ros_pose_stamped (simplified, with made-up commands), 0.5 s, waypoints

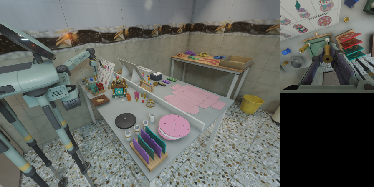R 577 473 192, 1 0 -100, -26 -97 0, 18. Base. Camera 214 -892 663, 50 70 -51, 80 -61 -4
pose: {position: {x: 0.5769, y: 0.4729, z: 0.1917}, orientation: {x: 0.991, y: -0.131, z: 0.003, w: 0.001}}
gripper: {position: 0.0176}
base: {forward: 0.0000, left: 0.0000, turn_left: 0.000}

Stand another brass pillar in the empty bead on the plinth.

pose: {position: {x: 0.5775, y: 0.4735, z: 0.1566}, orientation: {x: 0.991, y: -0.130, z: 0.003, w: 0.001}}
gripper: {position: 0.0098}
base: {forward: -0.0001, left: 0.0001, turn_left: 0.000}
